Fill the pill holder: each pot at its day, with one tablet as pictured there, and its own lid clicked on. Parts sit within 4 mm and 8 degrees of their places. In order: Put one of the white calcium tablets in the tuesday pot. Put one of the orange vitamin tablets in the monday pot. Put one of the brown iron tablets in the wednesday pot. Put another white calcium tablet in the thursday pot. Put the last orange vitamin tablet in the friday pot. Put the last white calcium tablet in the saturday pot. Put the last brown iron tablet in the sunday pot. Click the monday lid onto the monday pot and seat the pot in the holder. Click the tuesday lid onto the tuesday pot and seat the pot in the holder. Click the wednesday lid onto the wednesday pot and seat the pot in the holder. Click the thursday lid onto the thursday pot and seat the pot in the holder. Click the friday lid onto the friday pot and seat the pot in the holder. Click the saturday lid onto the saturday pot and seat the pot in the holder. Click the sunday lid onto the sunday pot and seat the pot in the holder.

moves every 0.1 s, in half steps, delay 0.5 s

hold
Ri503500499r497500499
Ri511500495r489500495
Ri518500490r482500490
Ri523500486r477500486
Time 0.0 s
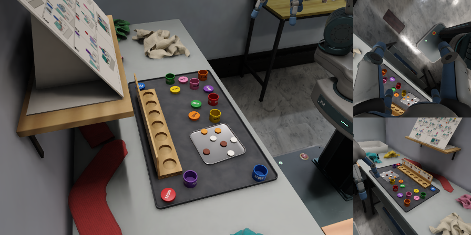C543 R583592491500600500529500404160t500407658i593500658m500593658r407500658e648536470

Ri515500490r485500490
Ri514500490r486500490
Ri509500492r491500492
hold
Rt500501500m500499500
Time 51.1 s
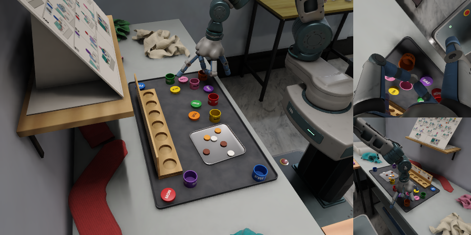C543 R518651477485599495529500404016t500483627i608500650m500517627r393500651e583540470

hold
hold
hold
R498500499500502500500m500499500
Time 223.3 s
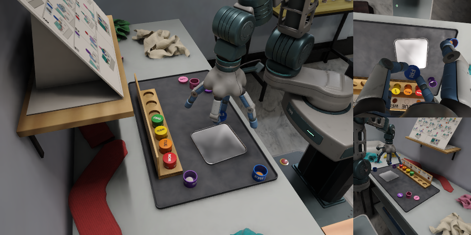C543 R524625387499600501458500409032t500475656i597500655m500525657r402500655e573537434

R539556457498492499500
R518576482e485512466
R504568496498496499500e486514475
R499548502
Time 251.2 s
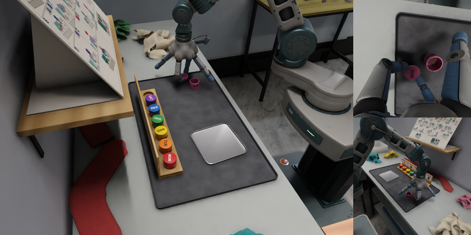C543 R497650476500600500460500408032t500475657i618500643m500526658r382500643e557546464

R508508493
hold
hold
hold
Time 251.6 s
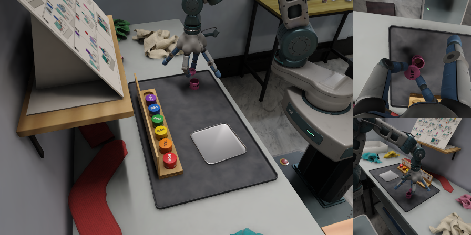C543 R505641469499600501460500408032t500475657i611500649m500526658r389500649e568540460

R500510500
R500520500
R500522500
R500520500
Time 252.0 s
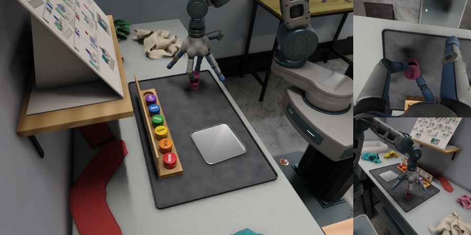C543 R508642466500600500460500408032t500475657i609500650m500526658r391500650e570540459

R500516500
R500512500
R500512500
R500516500
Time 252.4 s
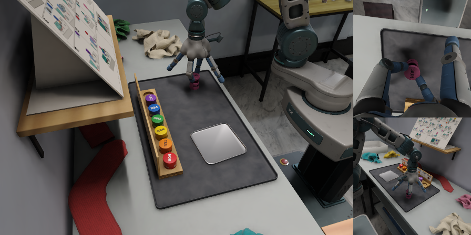C543 R508645466500600500460500408032t500475657i609500650m500526658r391500650e568540460

R500520500
R500528500
R500530500
R500528500
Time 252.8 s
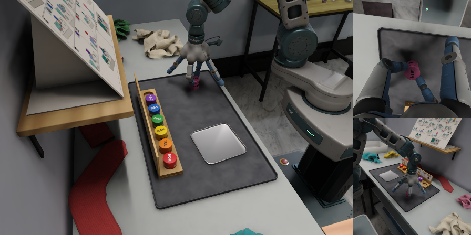C543 R508648466500600500460500408032t500475657i609500650m500526658r391500650e567541460

hold
hold
R500512500
R500498500
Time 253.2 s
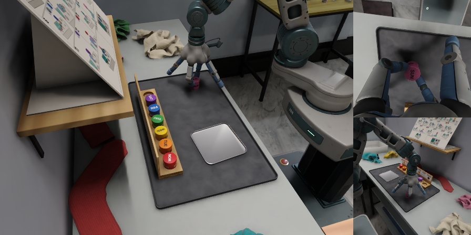C543 R508650466499600500460500408032t500474656i609500650m500526657r391500650e565541460

R500482500
R500468500
R502460501
R500466500e520496505
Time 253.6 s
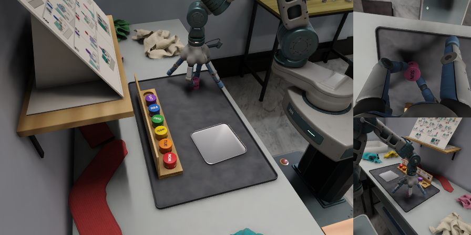C543 R508650466499600500460500408032t500474656i609500650m500526657r391500650e565542460

R500476500
R500486500
hold
hold
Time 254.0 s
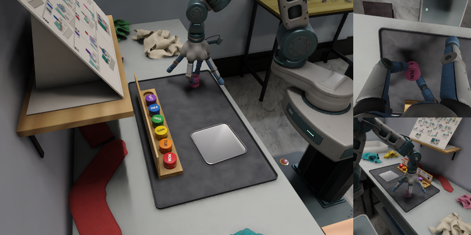C543 R508645466500600500460500408032t500474656i609500650m500526657r391500650e567541459

hold
R500488500
R498474499
R487460494
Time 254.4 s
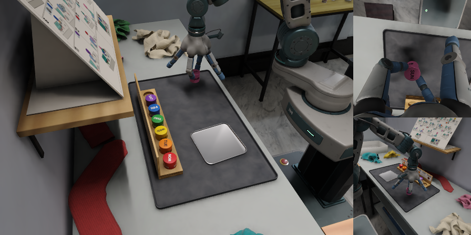C543 R508641466500600500460500408032t500474656i609500650m500526657r391500650e570540460

R469452487
R440456477
R420466467
R407482463500496500500
R403492461500490500500
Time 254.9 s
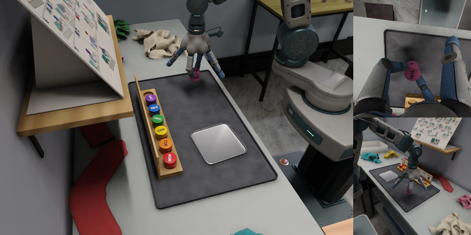C543 R508638466500600500460500408032t500474656i609500650m500526657r391500650e571540460

R401502460500482500500
R403508461499472502500
R409520462501468503500
R420528467501470503500
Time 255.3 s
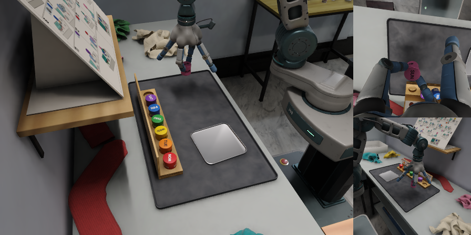C543 R497629462500600500460500408032t500474656i609500650m500526657r391500650e565541457

R443534476501480503500
R470534489499490502500
R488522496499496502500
R496512498
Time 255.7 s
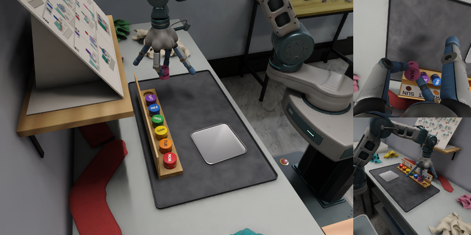C543 R476629453501600500473500404032t500474656i609500650m500526657r391500650e546549451

hold
hold
hold
R502508501
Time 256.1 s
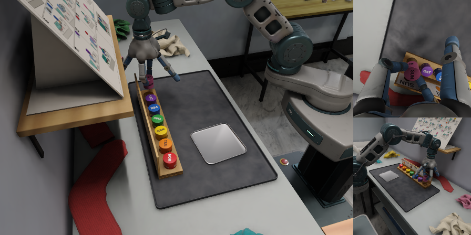C543 R464636448501600500488500401032t500474656i609500650m500526657r391500650e534558447

R502518501
R502526501
R500526500
R500522500
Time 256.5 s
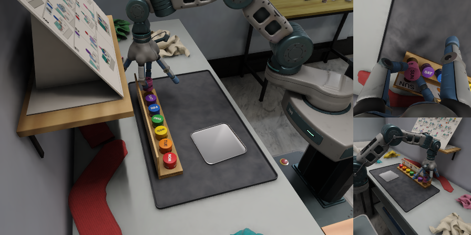C543 R463637448500600500488500401032t500474656i609500650m500526657r391500650e534558447

R500520500
R500518500
R500516500
R500514500
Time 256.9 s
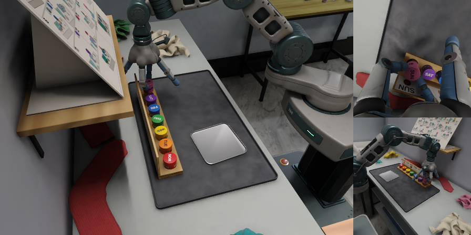C543 R463640448500600500488500401032t500474656i609500650m500526657r391500650e534559448

R500512500
hold
R500502500
hold
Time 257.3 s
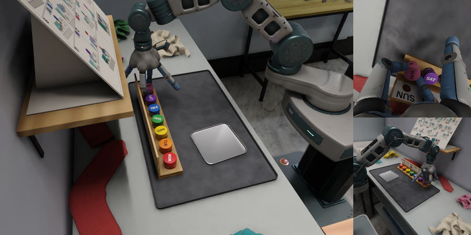C543 R463645448500600500488500401032t500474656i609500650m500526657r391500650e533560448

hold
R500500500t500517493m500473486
R500500500500502500500t500505498m500492497
Rt500499500m500501500
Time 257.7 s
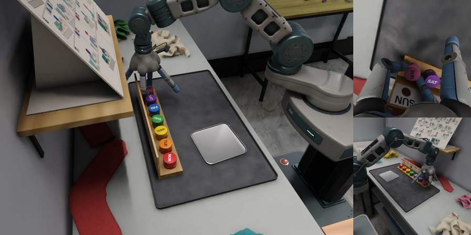C543 R463647448500600500488500401032t500474656i609500650m500526657r391500650e532560448

R500500500t500497500m500503500
Rt500496500m500504500
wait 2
R499496502i504500498m500503500r496500498
R500482500
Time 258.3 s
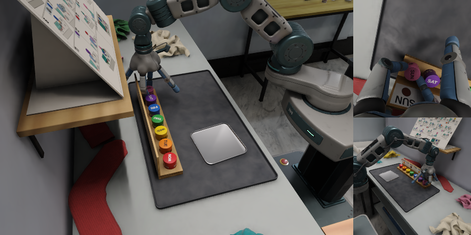C543 R463647448500600500487500401035t500473657i609500650m500527658r391500650e532560448

R502462501i505500496r495500496
R504432500t500499500i506500496r494500496
R508408502i507500495r493500495
R520398505t500498501i506500495r494500495
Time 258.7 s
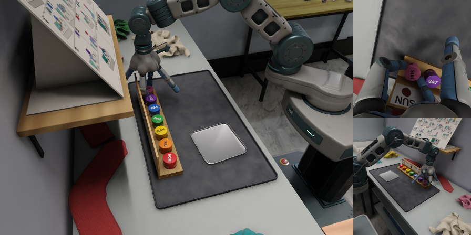C543 R463647448500600500487500401042t500469657i609500650m500530658r391500650e532560448

R535400511i506500495r494500495
R561418517501498498500i506500495r494500495e563460518
R585442522i505500496r495500496
R599472526
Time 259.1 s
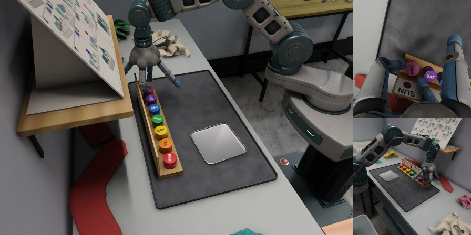C543 R464639448500600500487500401045t500469657i613500647m500533658r387500647e534558448

R597494525i502500498r498500498
R579506521
R557508515
R532508507
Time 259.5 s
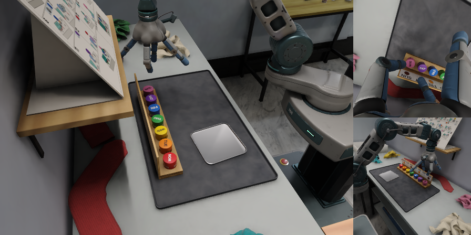C543 R471619450500600500488500401047t500467658i620500641m500533658r379500641e544550449

R513508504
hold
hold
hold
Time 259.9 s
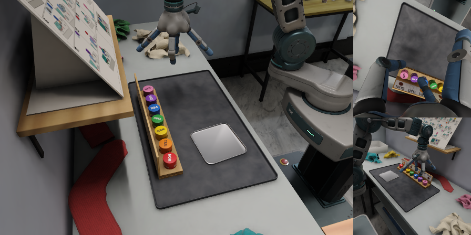C543 R490616456499600500488500401047t500467658i624500639m500533658r376500639e562541454

hold
hold
hold
hold
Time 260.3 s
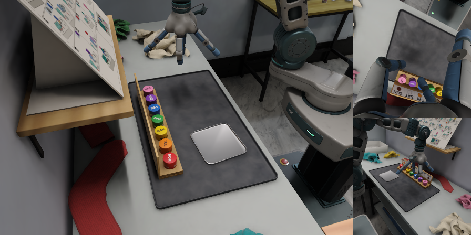C543 R495617457500600500488500401047t500467658i624500638m500533658r376500638e566540455

hold
hold
hold
hold
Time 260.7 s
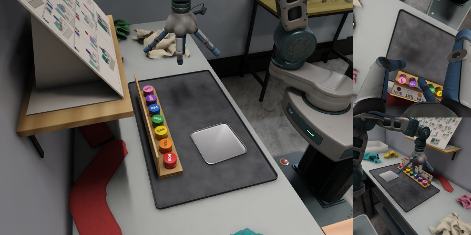C543 R495617457500600500488500401047t500467658i624500638m500533658r376500638e566540455

hold
hold
hold
hold
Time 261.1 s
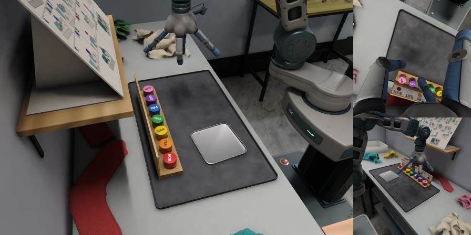C543 R495617457500600500488500401047t500467658i624500638m500533658r376500638e566540455

done
